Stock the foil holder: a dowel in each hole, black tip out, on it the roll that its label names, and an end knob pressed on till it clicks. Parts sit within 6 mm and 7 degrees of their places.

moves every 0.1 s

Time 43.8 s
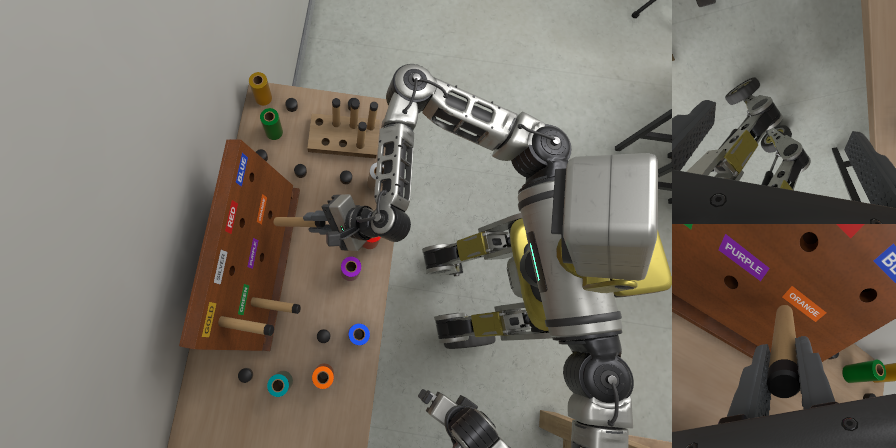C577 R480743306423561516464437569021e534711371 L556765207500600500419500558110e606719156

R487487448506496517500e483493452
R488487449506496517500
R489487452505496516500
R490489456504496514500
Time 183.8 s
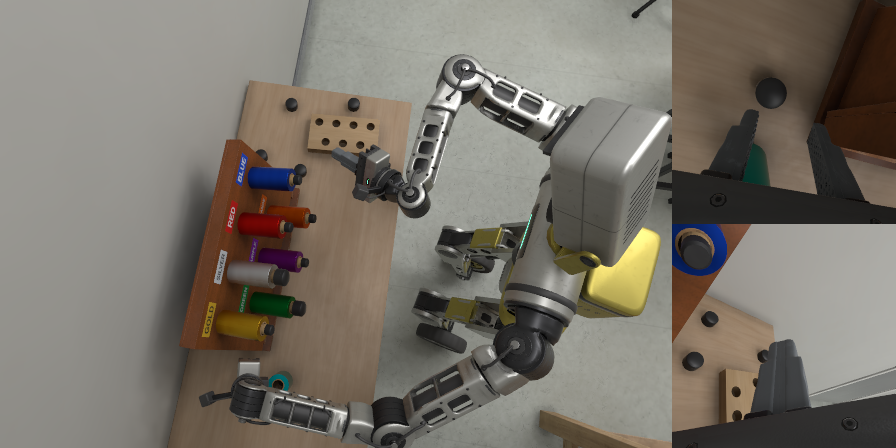C577 R495736347427531561507415553000e562718381 L441788223480598509506492599043e522743206

L488516496491504498500
L493509498495502499500
L497503500498501500500
hold
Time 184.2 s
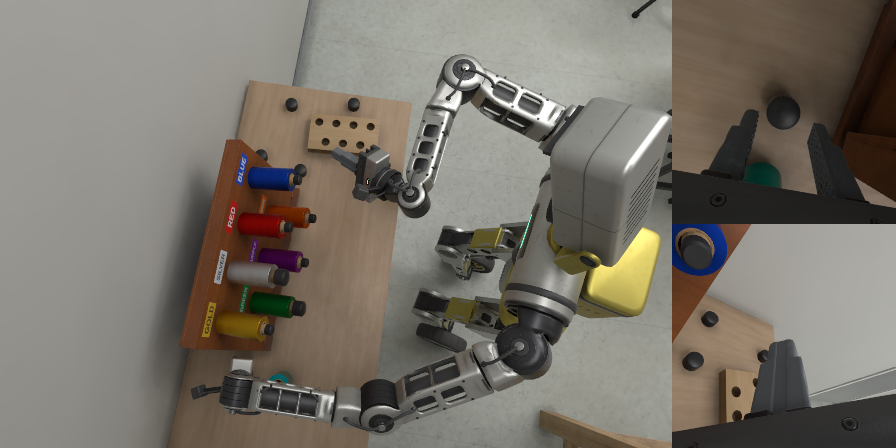C577 R495736347427531561507415553000e562718381 L437792222483599502510500600043e518741213

hold
hold
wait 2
L501501500
hold
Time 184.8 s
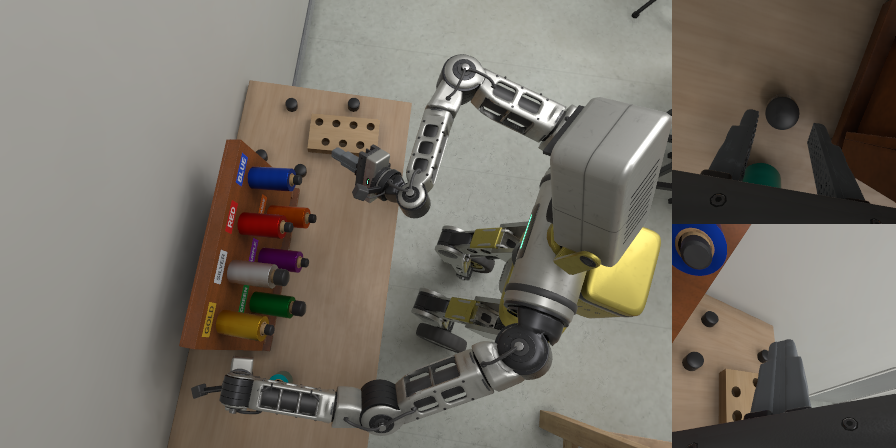C577 R495736347427531561507415553000e562718381 L438792222483598502510500600043e519742212

hold
L500501500
L499508500
L499517500
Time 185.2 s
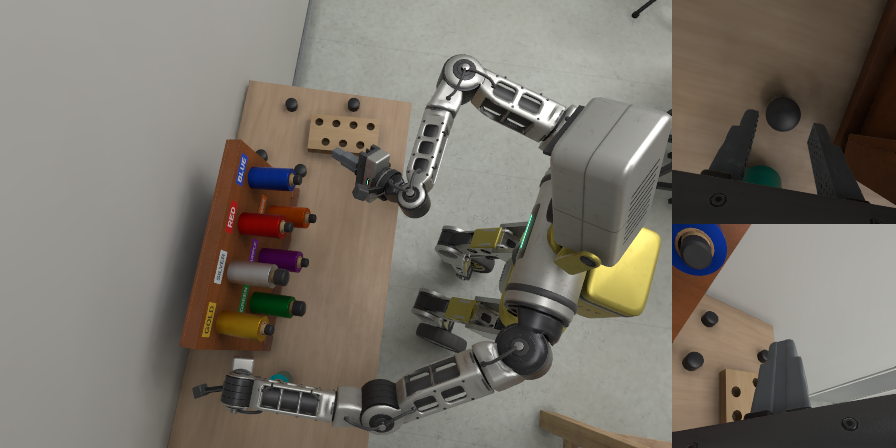C577 R495736347427531561507415553000e562718381 L437795222483598502510500600043e519742213

L499527501
L499531500
L499524500
L499514500
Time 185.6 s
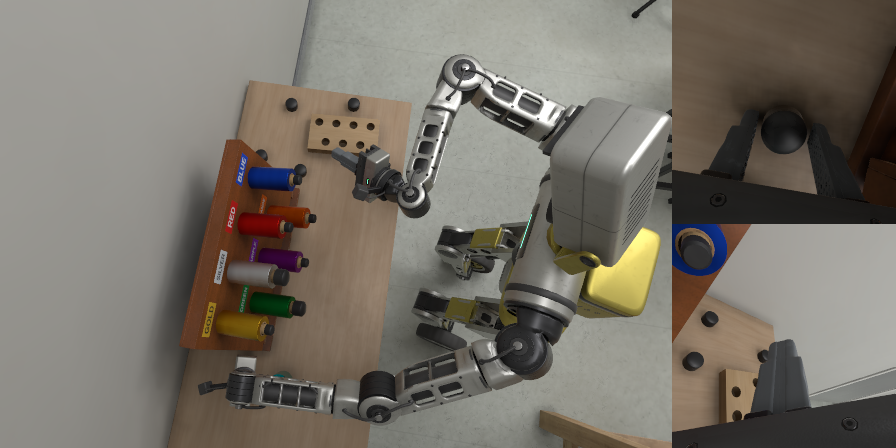C577 R495736347427531561507415553000e562718381 L437806222483599502510500600043e518745217

L500505500
L500501500
hold
L500500500500500500481
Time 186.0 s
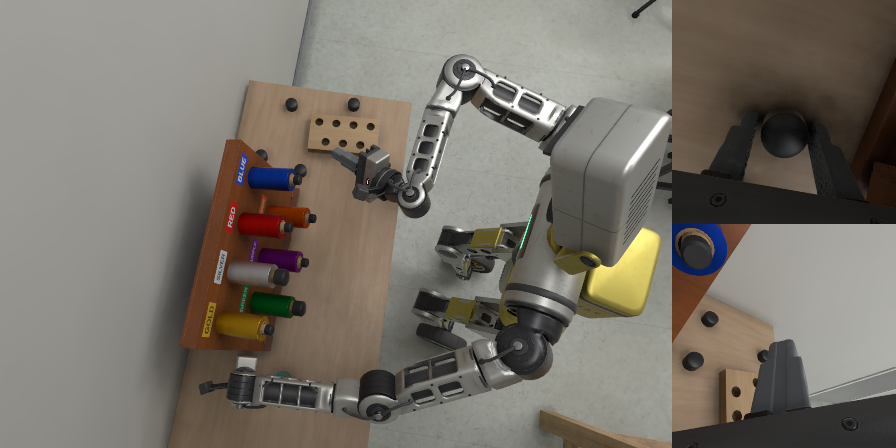C577 R495736347427531561507415553000e562718381 L437807222483598502510500600043e518745217

hold
hold
hold
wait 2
L500494500
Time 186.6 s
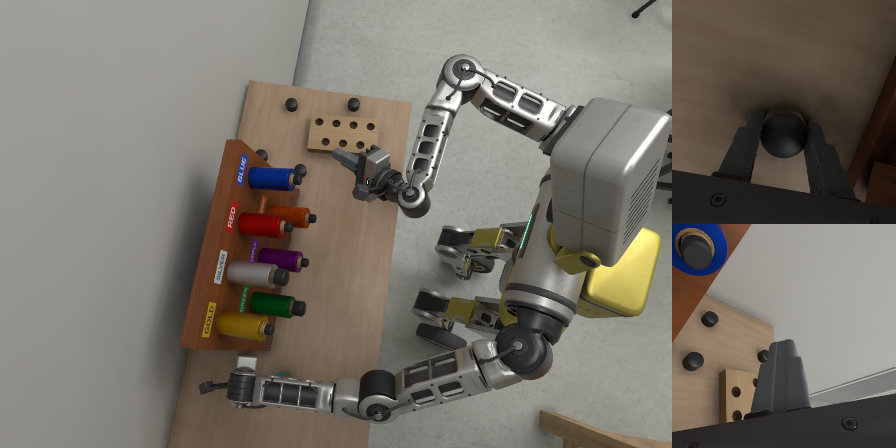C577 R495736347427531561507415553000e562718381 L437807222483599502510500600035e518745217

L500487500
L500479500
L500474500
L500477500
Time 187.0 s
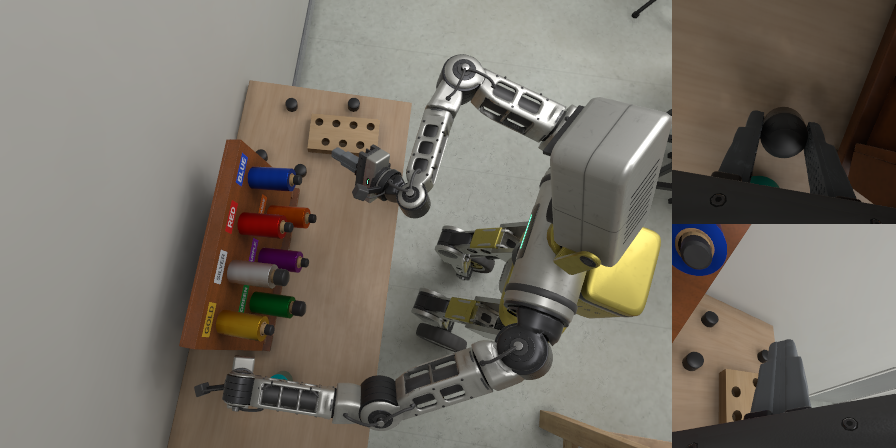C577 R495736347427531561507415553000e562718381 L437797222483598502510500600035e519743214

L500484500
L500492500
hold
hold
hold
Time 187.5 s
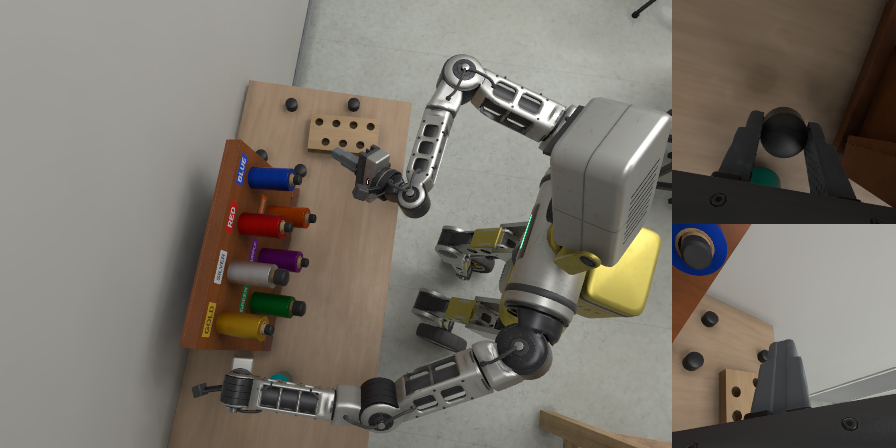C577 R495736347427531561507415553000e562718381 L437794222483598502510500600035e518742214

B500500504
B499500514
B498500528
R500500498 L500500498 B497500541
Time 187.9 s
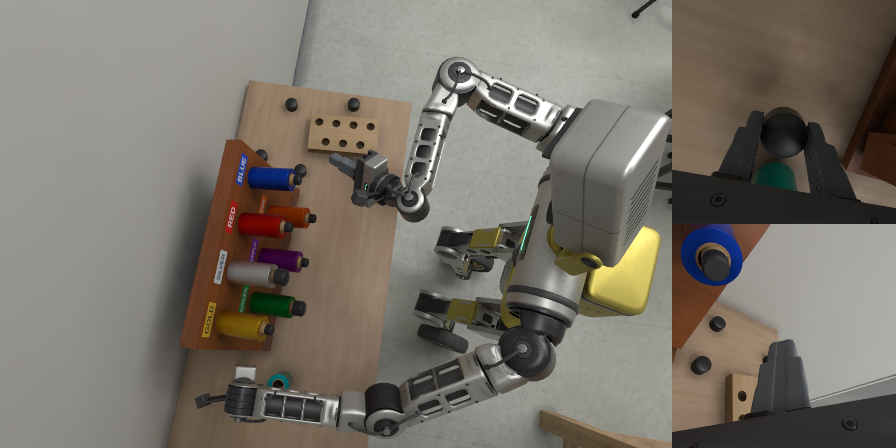C577 R493736342424531557505415553000e559718378 L440794214483599501506500600035e522742209

B496500553
L501500498 B496500563
R500500499 L501500499500499500500 B496500569
B495499572
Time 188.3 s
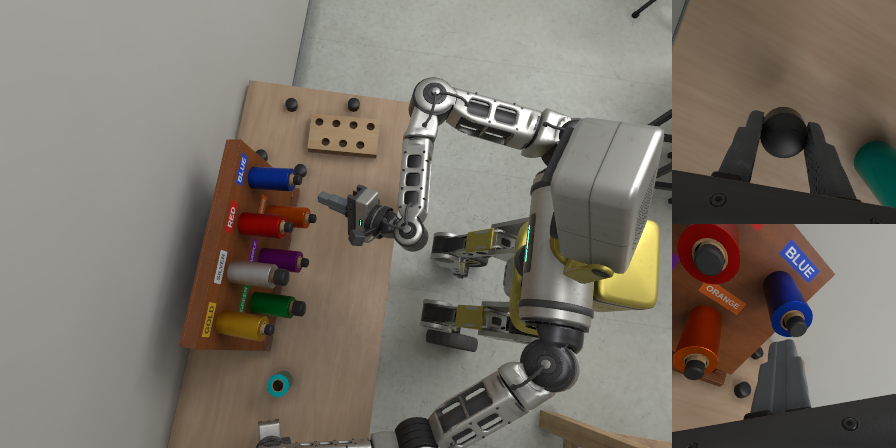C577 R487736317415531543495415553000e544718365 L459794182483598498487500599035e540742192

L500500500 B495499571
B495500568
B496500561
B497500552
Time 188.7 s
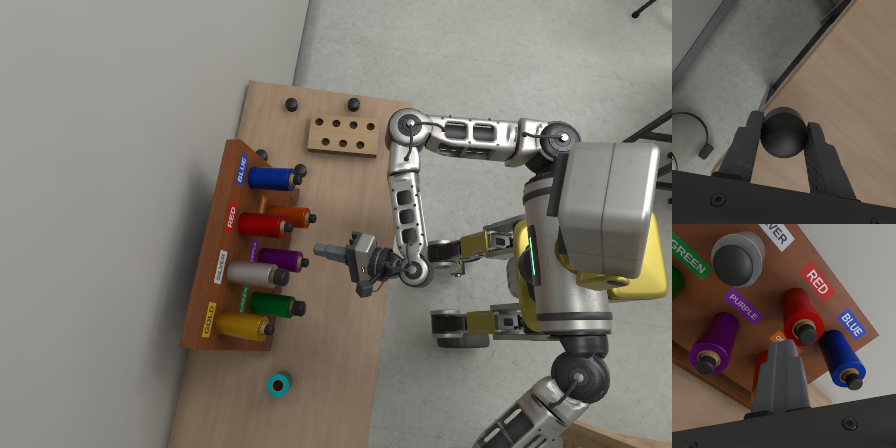C577 R485736289408531524485415551000e532718348 L486794151484598494466500594035e563742178

L499499502 B498500540
B498500527
R500500501 L499500501 B499500512
R500499502 L498500501
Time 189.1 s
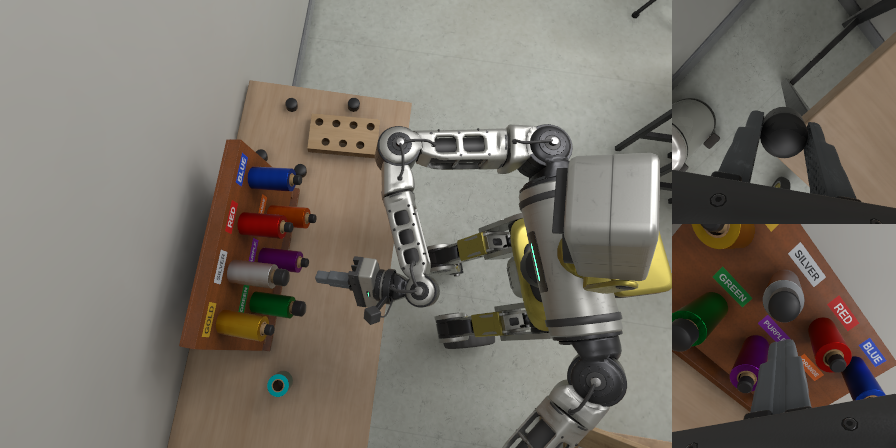C577 R486736277406531516480415549000e527718340 L499794140484598493458500591035e573742173

R499500502
L500500500
L501500500500501500500
hold
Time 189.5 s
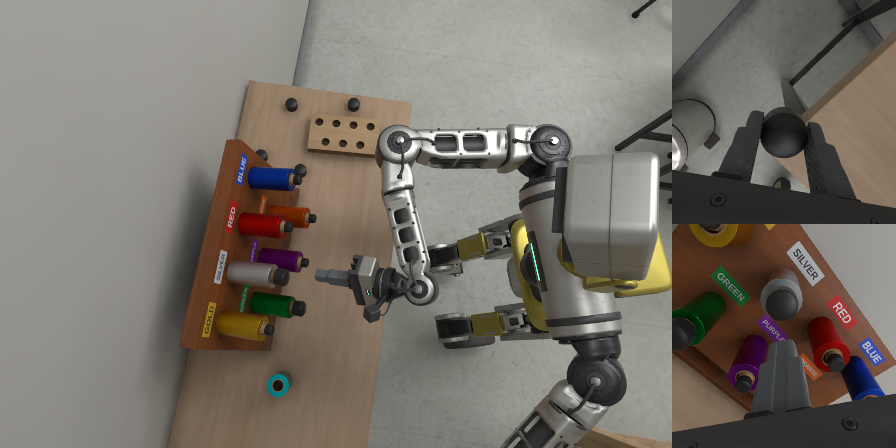C577 R486736278406531516480415549000e528718341 L498794141484598493459500591035e572742174

L500500500
hold
hold
R501503507500500498540 L499497506500501502500
R502507515500499496540 L497492514499502505500
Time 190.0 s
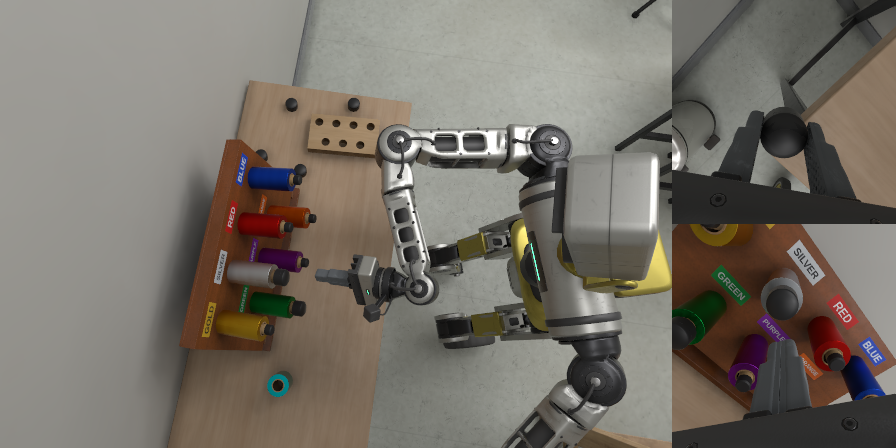C577 R486736279407532516479416549012e528718342 L498794141483598493460500591035e574743173

R504512528500498493540 L494486525499503509500
R506517538499498490520 L492481535499504512500
R507520546499498488500 L491477543499505514500
R507522549500498487500e516506555 L490475547499506516500
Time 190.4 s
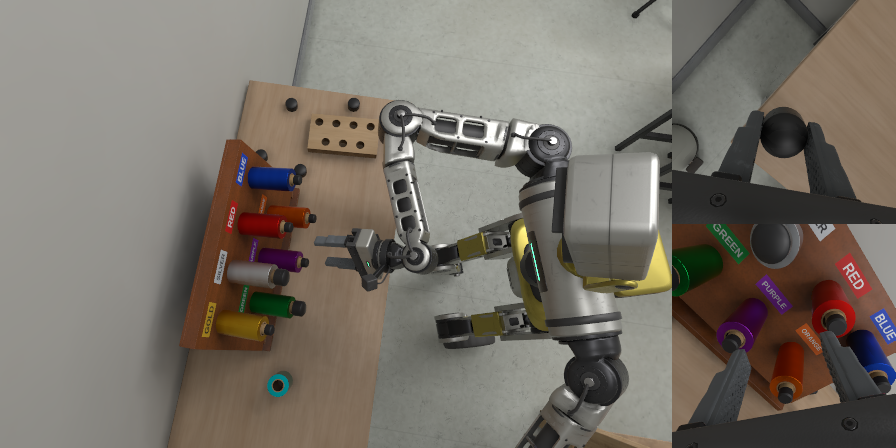C577 R488743295412545513466420549060e530721359 L495786156467594492465496594035e583748169

R508522550500498486500e521503554 L490474548499506516500
R508522549499498486500e526502553 L490474547499506516500
R508522549499497487500e532501552 L490473547499506516500
R508522550500497487500 L490473548499506516500
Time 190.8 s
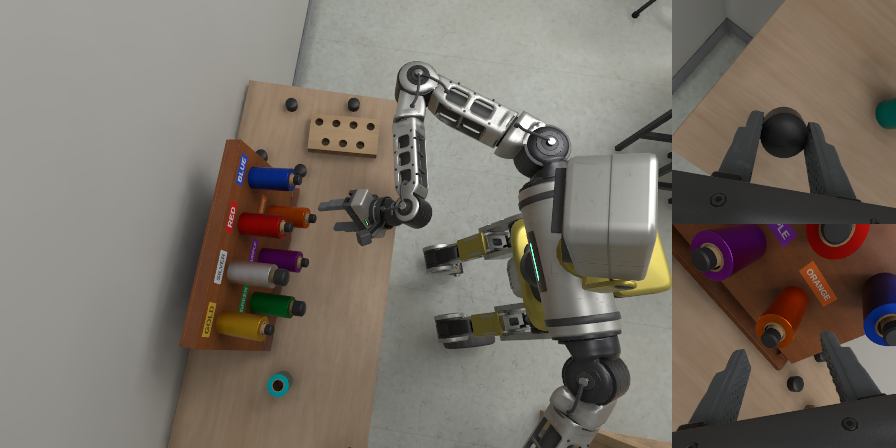C577 R492753316422562509449429548060e542722383 L490775176444583494475491596035e589751168

R509522550500498486500 L490473548499506516500
R509522550500498486500 L491474547498506516500
R509521550499498487500 L491473547498506516500
R509521550499498487500 L491473548499506516500
